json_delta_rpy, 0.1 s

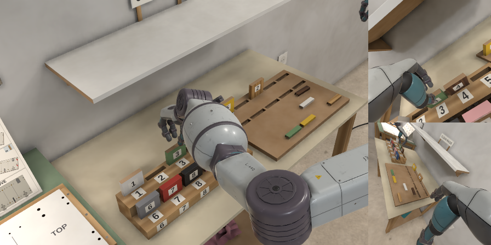R 507 -531 1081, 0 0 -100, 83 55 0, 119, tips 21 -14 152, 30 130 154, 6 130 155. L 809 379 934, 4 2 -100, -99 15 -3, 20, tips 21 -37 153, 30 -78 155, 5 -78 155. Base. Camera 98 1066 1824, 53 -55 -64, -75 -66 -7

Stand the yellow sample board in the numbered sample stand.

{"left": {"position": {"x": 3.3, "y": -18.9, "z": 1.3}, "grip": 0.19, "thumb": {"thumb_x": 0.2, "thumb_y": 1.7, "thumb_z": 0.0}, "index": {"index_x": 0.0, "index_y": -1.4, "index_z": 0.0}, "middle": {"middle_x": 0.0, "middle_y": -1.0, "middle_z": 0.0}}}
